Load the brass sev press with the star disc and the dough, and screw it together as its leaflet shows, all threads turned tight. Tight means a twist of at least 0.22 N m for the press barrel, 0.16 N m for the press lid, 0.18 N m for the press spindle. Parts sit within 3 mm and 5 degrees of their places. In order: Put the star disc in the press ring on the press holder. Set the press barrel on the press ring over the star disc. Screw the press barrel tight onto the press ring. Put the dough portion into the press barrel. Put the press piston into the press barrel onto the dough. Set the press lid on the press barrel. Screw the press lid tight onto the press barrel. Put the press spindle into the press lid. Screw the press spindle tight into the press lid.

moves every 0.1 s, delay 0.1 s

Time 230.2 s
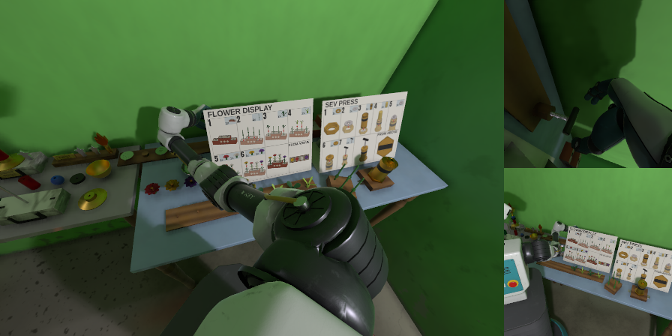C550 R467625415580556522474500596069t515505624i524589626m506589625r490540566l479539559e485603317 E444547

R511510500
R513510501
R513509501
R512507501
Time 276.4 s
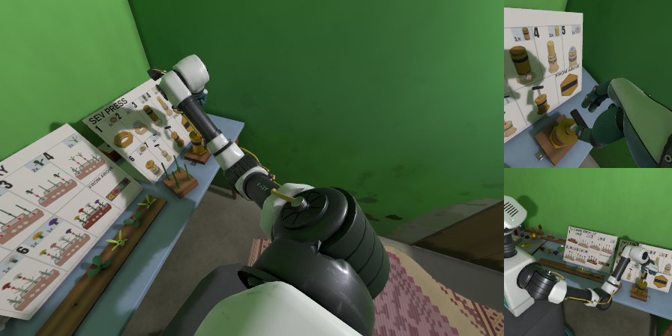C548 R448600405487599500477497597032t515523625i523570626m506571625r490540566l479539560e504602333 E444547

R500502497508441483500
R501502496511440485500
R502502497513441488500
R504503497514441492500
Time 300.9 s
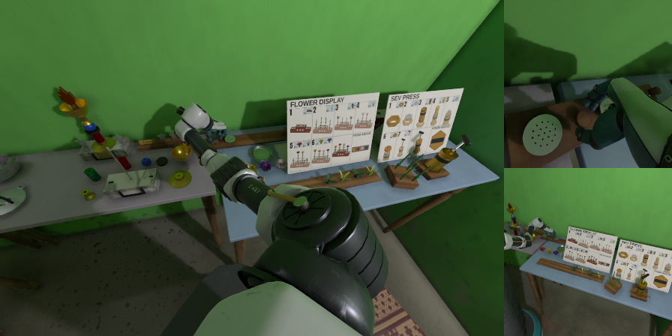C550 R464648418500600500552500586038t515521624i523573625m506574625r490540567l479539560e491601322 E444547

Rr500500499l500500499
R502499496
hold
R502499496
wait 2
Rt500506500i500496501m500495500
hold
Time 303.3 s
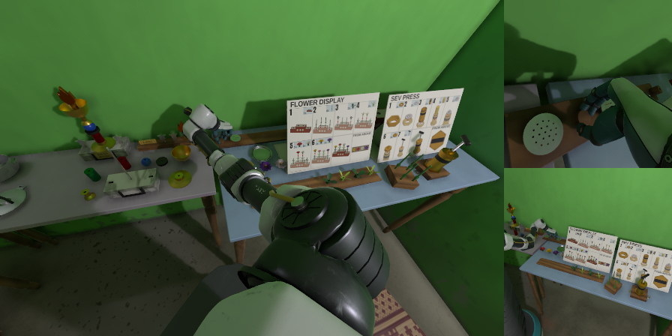C550 R472649420500600500552500586020t515529624i524563626m506563625r490540558l479540553e497603323 E444547

R532498505
R533498505
R533498505r499501499l500501499
R532498504
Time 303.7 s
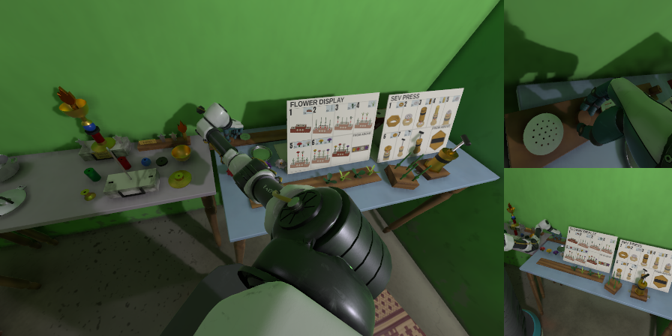C550 R482649423500600500552500586020t515529624i524563626m506563625r491541557l478541552e506605325 E444547

R529497503
R525498503r500502499
R519498502
R514498500
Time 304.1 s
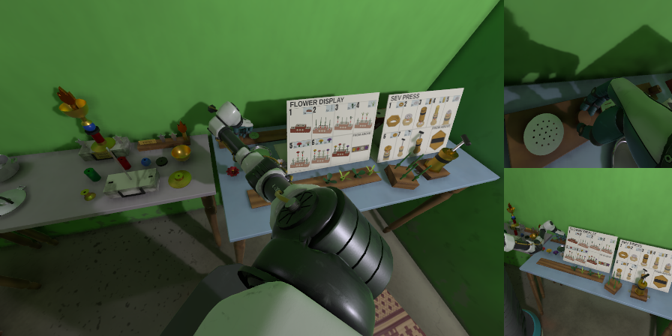C550 R494649426500600500552500586020t515529624i524563626m506563625r490543556l478542551e515605327 E444547

R508498498
R505498497
hold
hold
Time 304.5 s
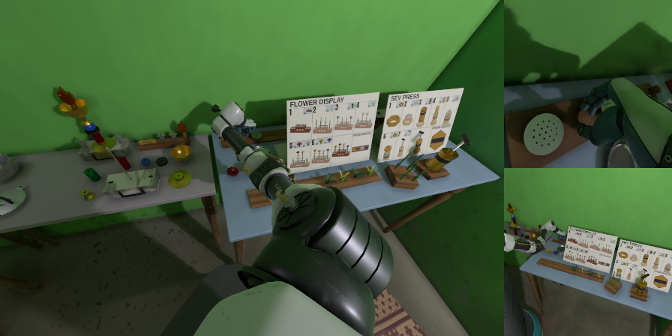C550 R497649426500600500552500586020t515529624i524563626m506563625r490543556l478542551e518605327 E444547

hold
R505497497
R510497498500500501500
R518497501
R523497503
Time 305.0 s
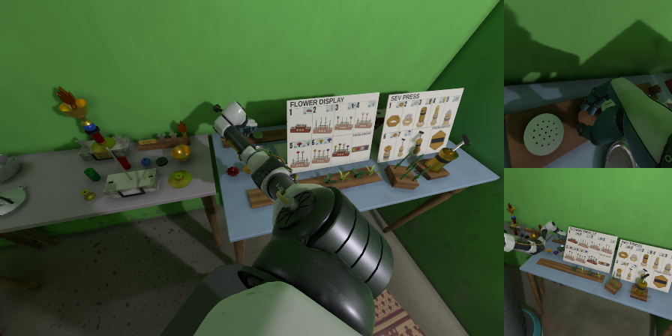C550 R499649426500600499551501586020t515529624i524563626m506563625r490543556l478542551e519605327 E444547

R529497503501500500500
R533498503
R536497505
R536497505
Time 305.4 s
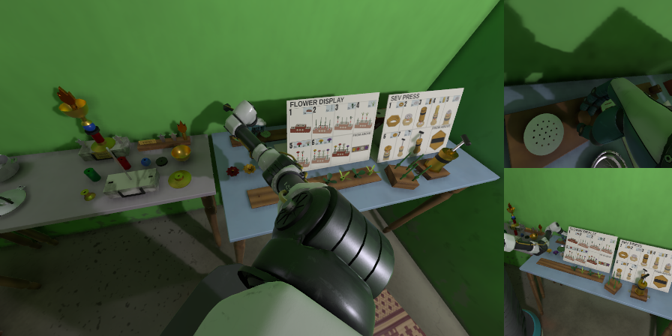C550 R510649429500600500551500586020t515529624i524563626m506563625r490543556l478542551e527603328 E444547

R535497504
R534497503
R530496502
R526496501
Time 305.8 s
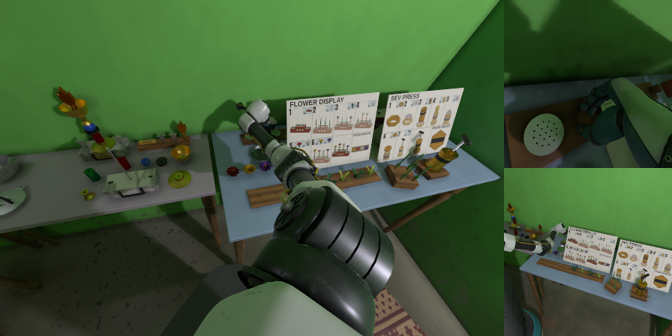C550 R523649433500600500551500586020t515529624i524563626m506563625r490543556l478542551e535599330 E444547

R521496499
R516497498t503521493
R511497497
R507497496
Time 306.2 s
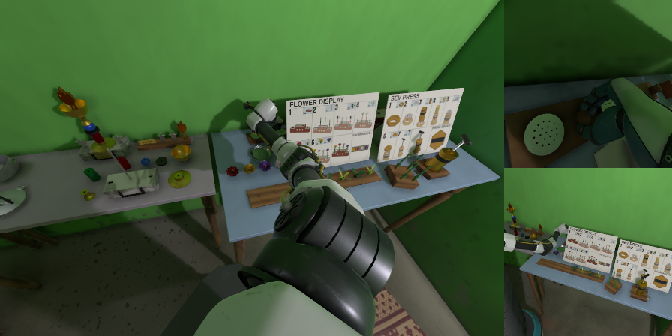C550 R529649435500600500551500586020t515529624i524563626m506563625r490543556l478542551e539597331 E444547

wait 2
Rt502516495i498491497m500493497
Rt501505499i499497499m500498499
Rt500499500i500501500m500501500
Rt500497500i500503500m500503500
Rt500495500i500505500m500505500
Rt500484500i500516500m500517500r500498504l501498502
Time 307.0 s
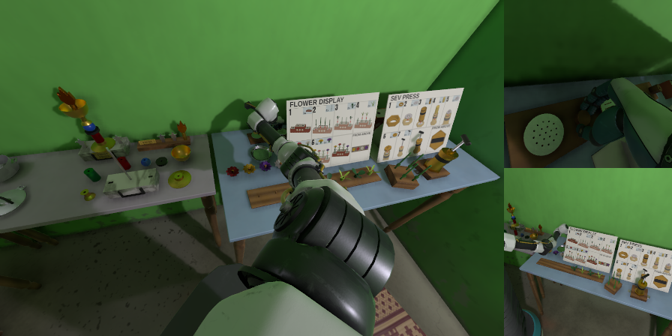C550 R530649435500600500551500586024t515527625i524565626m506565625r490543556l478542551e540597331 E444547

Rt500483500i500519500m500519500l500499503
Ri500514500m500514500r500498507l501498506
Rt500495500r500500504l500499503
Rr500500504
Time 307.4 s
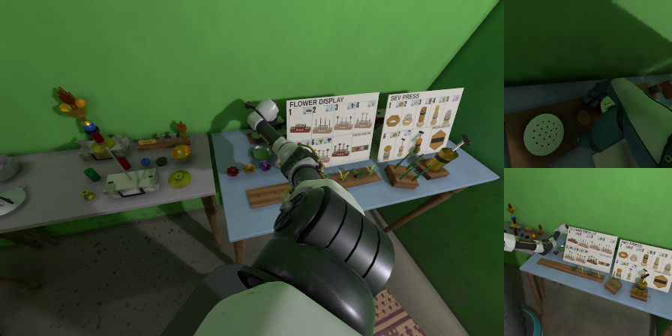C550 R530649435500600500551500586059t515510625i524584626m506583625r490541560l478540554e539597331 E444547

Rr500500502l500500502
Rr500500502
Rr500500502
R504496494l500500502
R504494494r500499501
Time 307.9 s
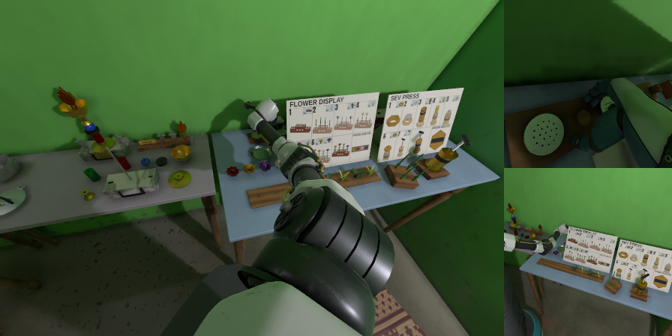C550 R530649435500600500551500586061t515509625i524585626m506584625r490541565l478540558e539597331 E444547

R504486495l501500501
R502478495501501500500
R498472494504502499500
R492471492508504499500
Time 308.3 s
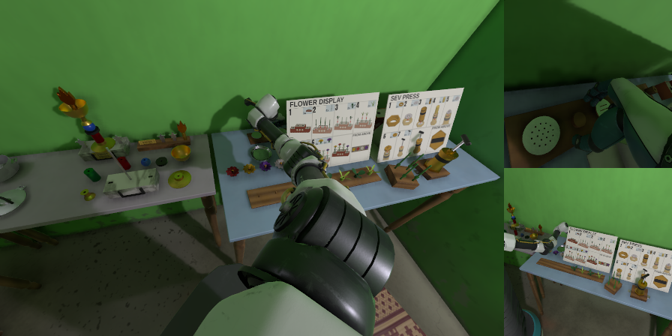C550 R530645435500600500551500586061t515509625i524585626m506584625r490540566l479540559e541595331 E444547

R483467490513505499500
R475463487517506499500
R470458485517505501500
R469457484515503503500
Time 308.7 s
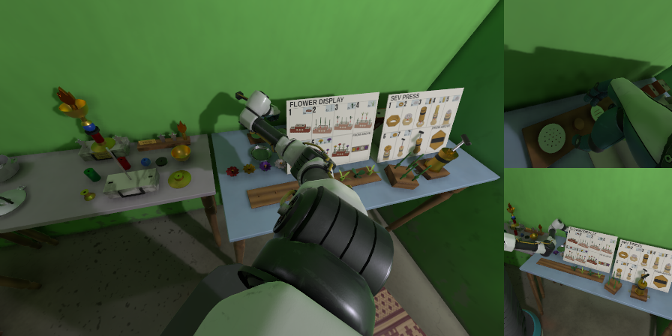C550 R521630433503598519557483581061t515509625i524585626m506585625r490540566l479540559e546595330 E444547

R471457483512501504500
R473461483509500504500
R477465485506500503500
R480470486505500503500
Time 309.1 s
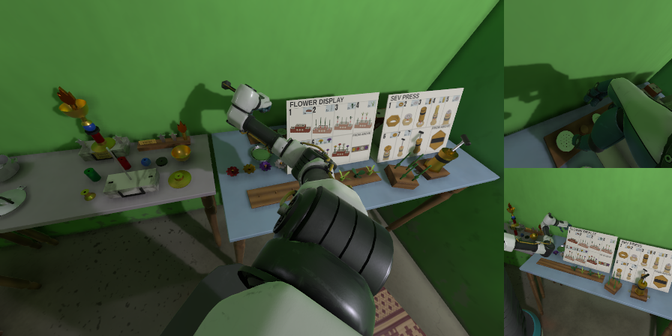C550 R510616428499594533559474576061t515509625i524585626m506585625r490540566l479540559e547596329 E444547

R484476488503499503500
R488482490502499503500
R494489493
R498495495501500501500
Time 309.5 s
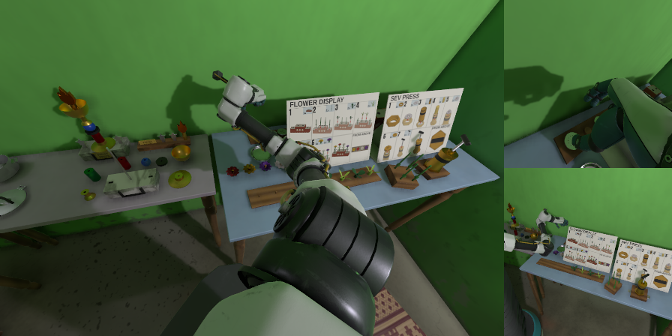C550 R503605425495592538559472575061t515509625i524585626m506585625r490540566l479540559e544596330 E444547

R500497496
hold
hold
hold
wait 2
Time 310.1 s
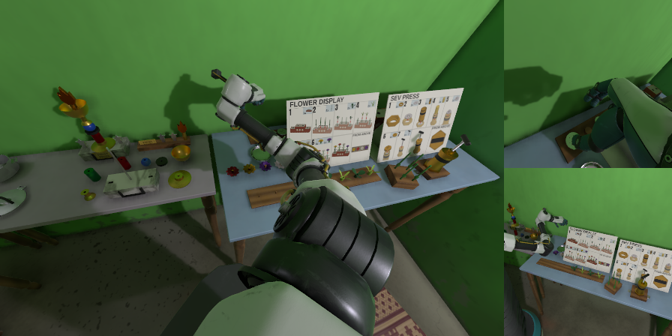C550 R502604424494592539560472575061t515509625i524585626m506585625r490540566l479540559e543596330 E444547

hold
R502500497
hold
hold
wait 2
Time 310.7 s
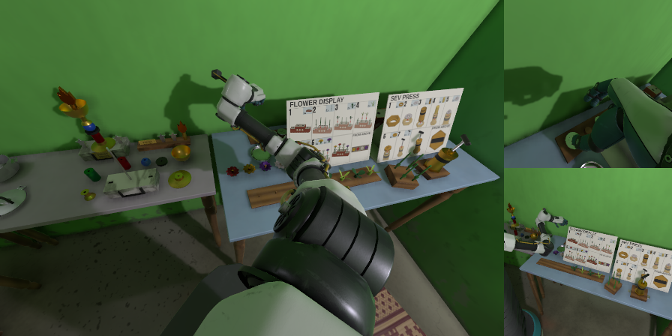C550 R502604424494592539560472575061t515509625i524585626m506585625r490540566l479540559e544596330 E444547

hold
hold
hold
hold
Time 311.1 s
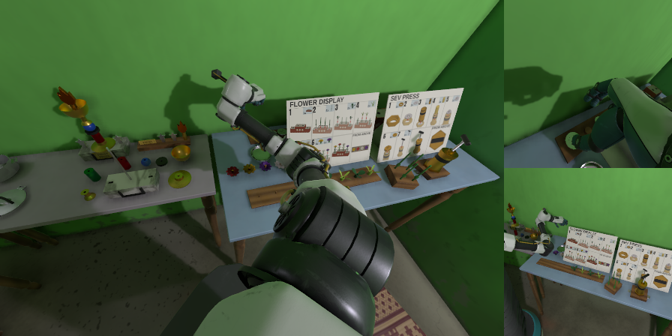C550 R502604424494592539560472575061t515509625i524585626m506585625r490540566l479540559e544596330 E444547

hold
hold
hold
hold
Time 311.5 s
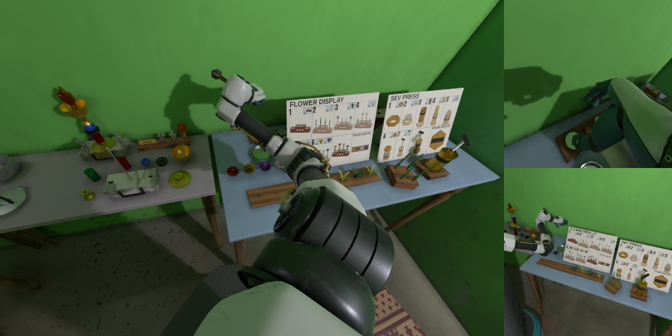C550 R502604424494592539560472575061t515509625i524585626m506585625r490540566l479540559e544596330 E444547

done
